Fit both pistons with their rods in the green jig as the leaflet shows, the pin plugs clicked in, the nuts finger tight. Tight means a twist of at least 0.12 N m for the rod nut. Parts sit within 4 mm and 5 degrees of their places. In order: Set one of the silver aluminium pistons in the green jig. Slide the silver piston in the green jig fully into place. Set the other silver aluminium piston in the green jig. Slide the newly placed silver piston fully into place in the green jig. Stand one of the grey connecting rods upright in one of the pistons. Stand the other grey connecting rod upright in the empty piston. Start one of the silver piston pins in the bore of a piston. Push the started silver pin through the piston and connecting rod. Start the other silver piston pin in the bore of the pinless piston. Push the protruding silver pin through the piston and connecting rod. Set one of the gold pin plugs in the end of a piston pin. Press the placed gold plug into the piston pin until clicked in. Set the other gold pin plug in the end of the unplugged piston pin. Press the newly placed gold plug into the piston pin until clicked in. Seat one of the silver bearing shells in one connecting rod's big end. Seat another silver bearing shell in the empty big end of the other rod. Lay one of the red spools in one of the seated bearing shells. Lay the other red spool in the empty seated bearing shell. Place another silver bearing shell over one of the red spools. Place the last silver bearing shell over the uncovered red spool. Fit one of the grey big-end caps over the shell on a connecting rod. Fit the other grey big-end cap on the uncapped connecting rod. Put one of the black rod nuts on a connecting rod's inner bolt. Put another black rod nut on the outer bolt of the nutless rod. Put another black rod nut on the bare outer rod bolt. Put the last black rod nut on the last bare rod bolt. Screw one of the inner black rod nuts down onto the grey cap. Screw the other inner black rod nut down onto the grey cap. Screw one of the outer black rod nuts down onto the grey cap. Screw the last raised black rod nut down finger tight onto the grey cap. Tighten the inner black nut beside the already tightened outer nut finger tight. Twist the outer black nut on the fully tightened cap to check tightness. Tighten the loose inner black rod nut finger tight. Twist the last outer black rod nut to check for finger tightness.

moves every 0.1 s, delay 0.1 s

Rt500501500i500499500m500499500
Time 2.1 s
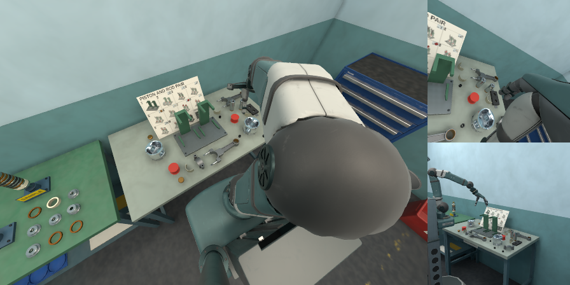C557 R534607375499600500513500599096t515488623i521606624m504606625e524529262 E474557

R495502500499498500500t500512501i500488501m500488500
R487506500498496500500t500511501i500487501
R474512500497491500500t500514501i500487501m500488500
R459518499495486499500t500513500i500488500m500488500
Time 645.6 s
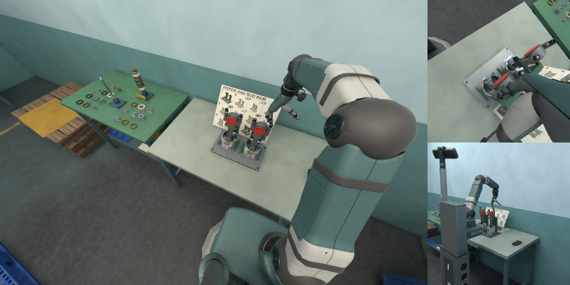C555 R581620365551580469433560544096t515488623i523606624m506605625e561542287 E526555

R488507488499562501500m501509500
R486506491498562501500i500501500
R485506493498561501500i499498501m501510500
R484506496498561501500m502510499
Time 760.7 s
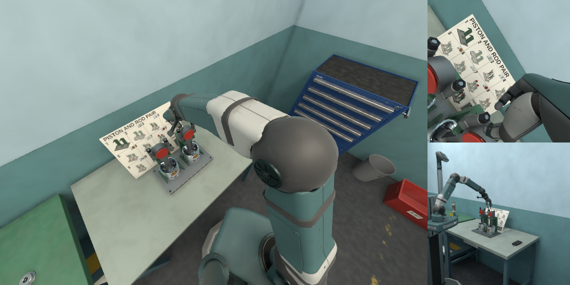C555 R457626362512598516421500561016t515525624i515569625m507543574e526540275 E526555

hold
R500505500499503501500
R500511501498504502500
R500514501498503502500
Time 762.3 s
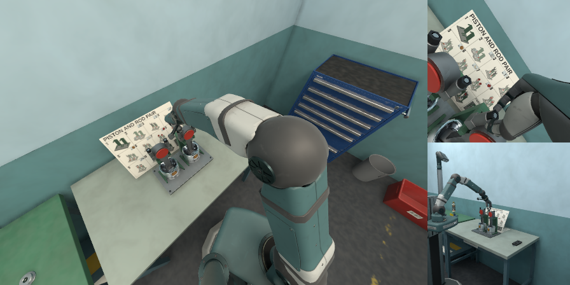C555 R457632362511599513423500564007t515530624i516561625m507543574e525541276 E526555

hold
Rt501515496i502488495m500500498
Rt503529490i505475488m500500497
Rt504537483i506467481m500500497
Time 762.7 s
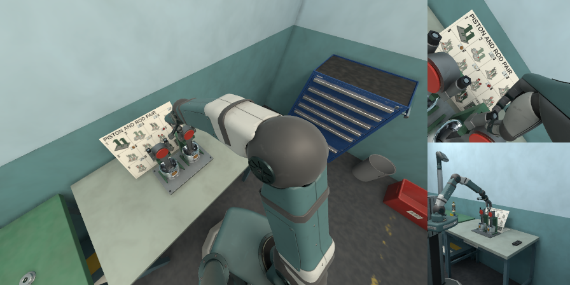C555 R457632362511599513423500564004t515531624i516558625m507543573e525541276 E526555

Rm500500497
Rt504535483i507467481m500500497
Rm500500497
Rm500500497
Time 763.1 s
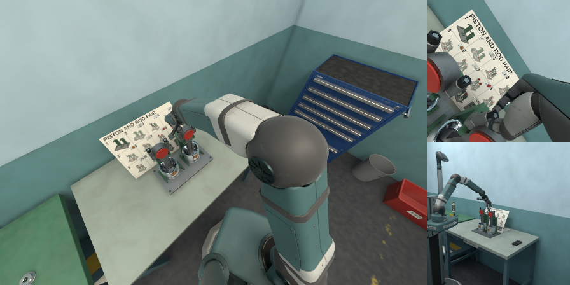C555 R457632362511599513423500564003t515533624i516558625m507544568e525541276 E526555

hold
R500500500500501500500m500500497
R500500501498504502500
R501499501496508504500t505535483m500500497
R501499502494512506500
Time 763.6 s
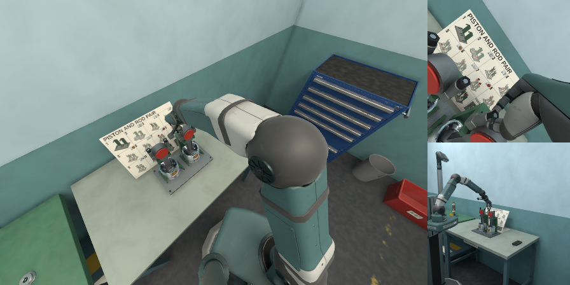C555 R457632362508599510427500568003t514533624i516558625m507544565e525541277 E526555

R502500502493515507500
R502500502493516508500m500501498
R503500502493516509500
R503500501494516510500
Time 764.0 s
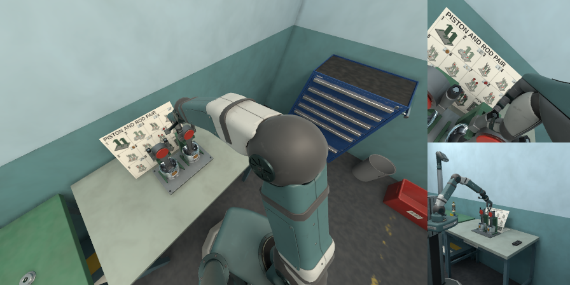C555 R458632362498600499443500582003t515533624i516558625m507545563e525542277 E526555

R503500501494516510500
R502500501495514509500
R502500501496511507500
R502500501498506504500
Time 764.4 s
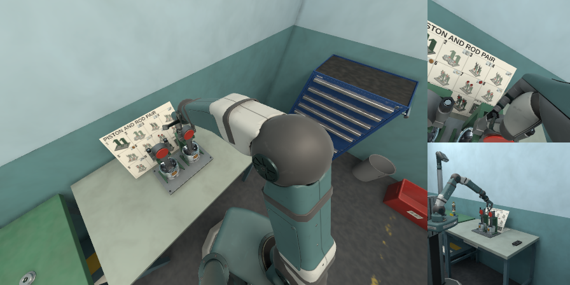C555 R458632362485599493460500592003t514533624i516558625m507545563e527541277 E526555

hold
hold
R501500501499504503500
R502500500498509507500
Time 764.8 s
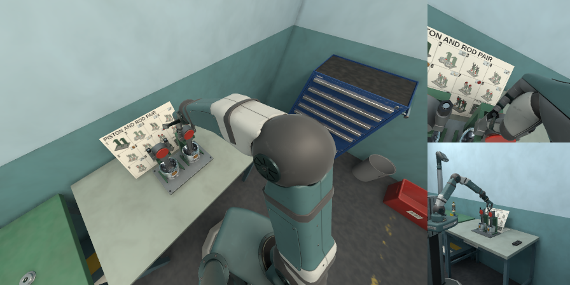C555 R458632362482598493464500593003t514533624i516558625m507545563e527541277 E526555

R503500500497513510500
R503501500497514512500
R504501500497515513500
R504501500498515514500
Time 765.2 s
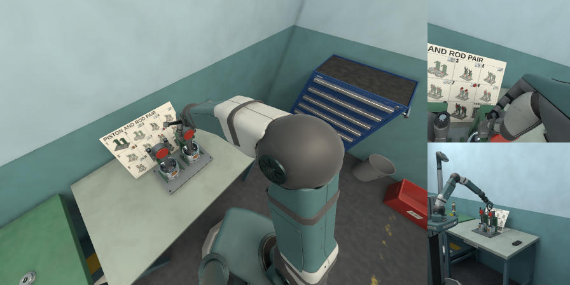C555 R458632362465594494483500598003t513533624i516558625m507545563e528539275 E526555

R504501500499515515500t508535483
R504502499499514516500
R504502499499512514500
R503502500500509512500t510535483i506468482
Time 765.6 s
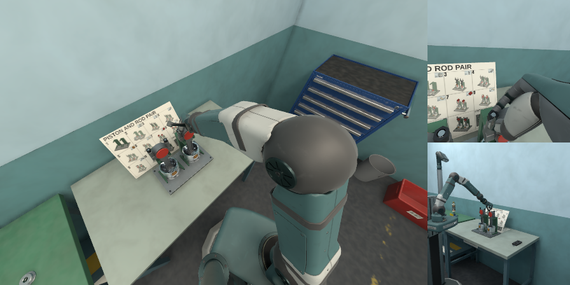C555 R458632362446584501502500600003t512533623i517558625m507545563e530538273 E526555

R502501501500505507500
R502501501500502503500
hold
hold
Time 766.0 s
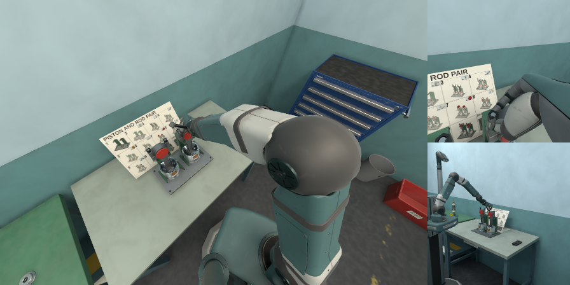C555 R458632362441581504507500600003t512533623i517558625m507545563e530538273 E526555

R502501501501502504500t512534483
R503501500501505508500
R504502500502508512500
R503503500502508515500
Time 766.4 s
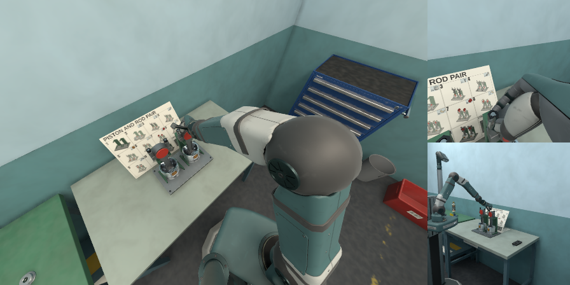C555 R459632362434575508512500599003t512534623i517558625m507545563e530538273 E526555

R503502500502508515500
R503502500502506512500
hold
hold
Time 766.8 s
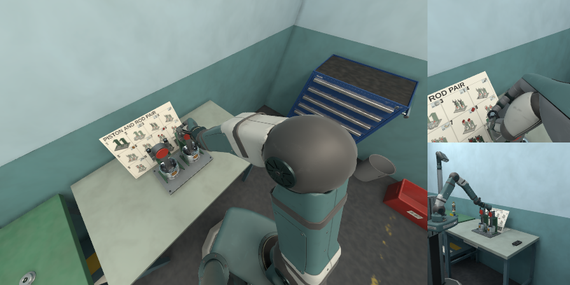C555 R459632361424563516520500598003t513534623i517559625m507545563e530539274 E526555

R502501501500501501500
Rt512534484
hold
hold
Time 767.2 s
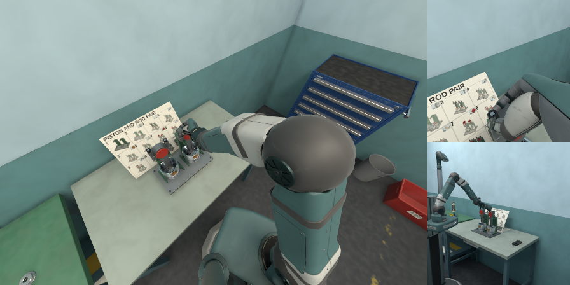C555 R459633361424562516520500598003t513534623i517559625m507545563e529539274 E526555

Rt509526489i504474488
Rt503509497i501491497
Rt500499500i500501500
Rt500497500i500503500
Rt500495500i500504500
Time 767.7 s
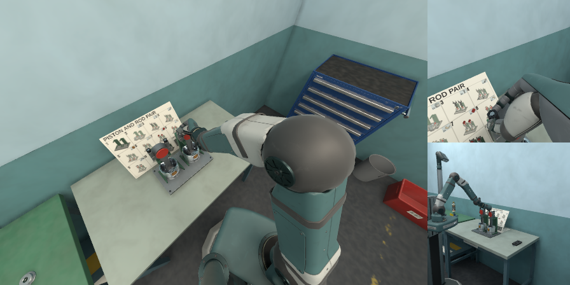C555 R459633362424562516521500598006t513532623i517561626m507545563e529539274 E526555

Rt501492500i499508499m500499505
Rt502492501i499507500m500498507
Rt502496501i499504500m500498508
R500498501m499500506
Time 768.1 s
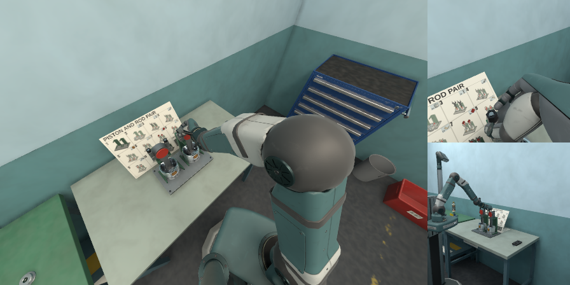C555 R459633362424562516521500598017t514524624i516569625m507543569e529539274 E526555

R500491501500500499500m499501505
R500485501500498497500m500500502
R498485501499495489500m500501502
R496488502498489480500t500501500
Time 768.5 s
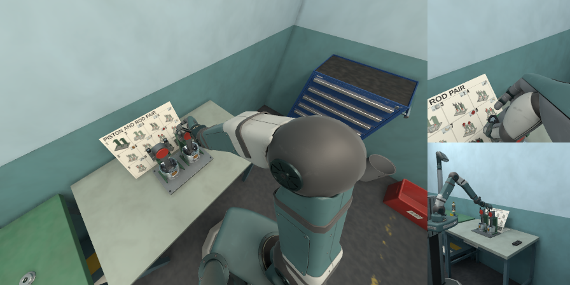C555 R459629362427567514518500598017t515524624i516569625m506543573e531537272 E526555

R494491504498482471500
R493493504499476466500
R493495503502470465500
R494497501505466467500
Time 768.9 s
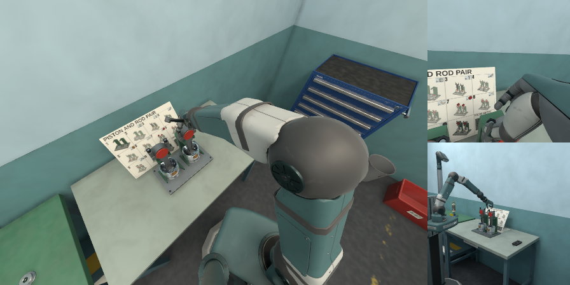C555 R458627363462592496486499599016t515525624i516569625m506544574e530538273 E526555

R494498499509463470500
R494499498512461473500
R495500497516461476500
R496500496518461479500
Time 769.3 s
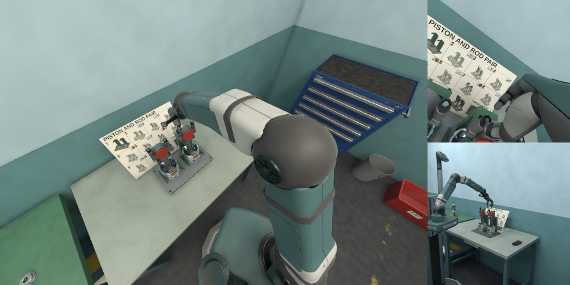C555 R457627363502600503437500577016t515525624i516569625m506544574e526541276 E526555

R497500495520465483500
R498500494519470487500
R498501495515478491500
R499501497511486494500
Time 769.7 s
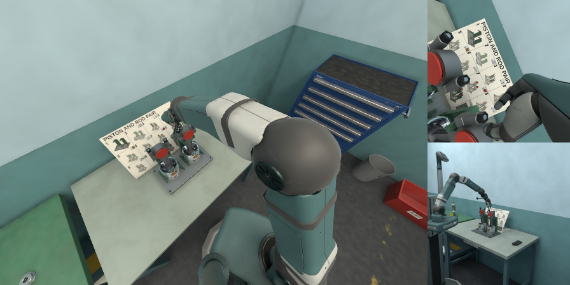C555 R456626362515593532410500544016t515525624i516569625m506544574e526539273 E526555

R500501499506493497500
hold
hold
hold
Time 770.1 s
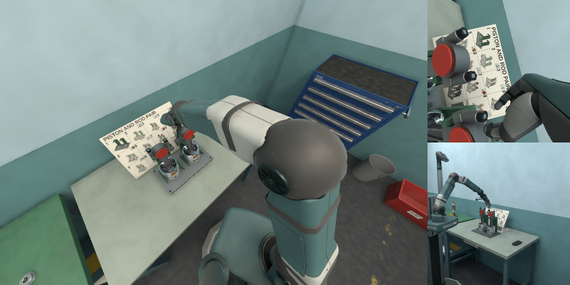C555 R456627362516591538408500538016t515525624i516569625m506544574e526539272 E526555

R500505499502498499500
R501510498503496499500
R501513498503497499500
R500512499
R500508500
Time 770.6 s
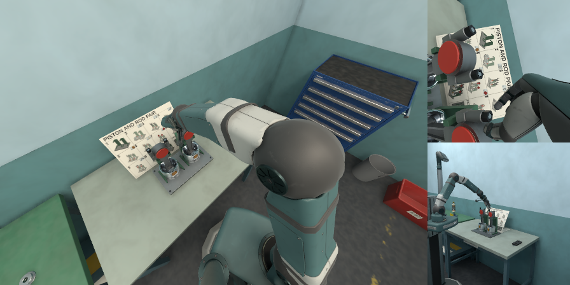C555 R457630362515590542406500535016t515525624i516569625m506544574e526540273 E526555

R500504500
hold
Rt500504500i499495500
hold
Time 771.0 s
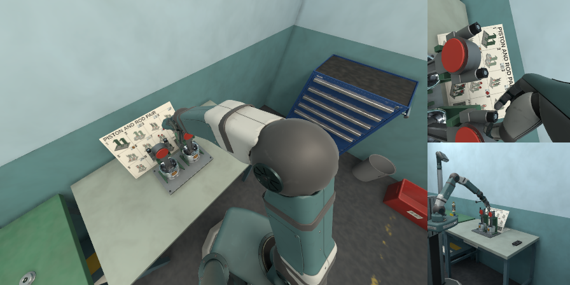C555 R457632362515590542406500535016t515525624i516569625m506544574e525540273 E526555

Rt500504500i500495500
Rt500504500i501494500
Rt500504500i501494500
Rt500499500i500494500
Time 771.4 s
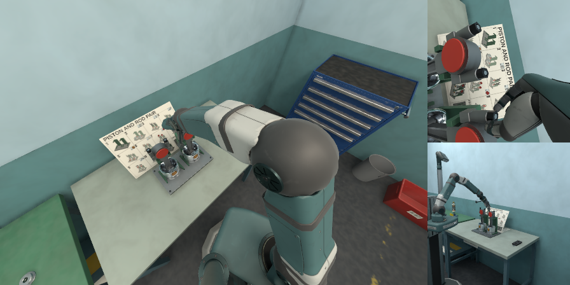C555 R457632362515590542406500535009t515529624i516562626m506544574e525540273 E526555

Ri500494500
Rt501507498i501493498
Rt502524492i503481491m500500497
Rt504536485i506470483
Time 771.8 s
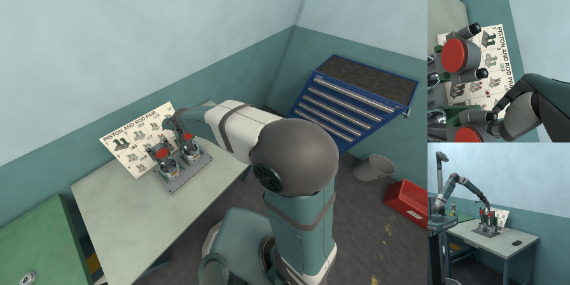C555 R456632362515590542406500535006t515529624i516557626m506544574e525540273 E526555

Rt504538482i507467480m500500497
Rm500500497
Rm500500497
Rm500500497
Rm500500497
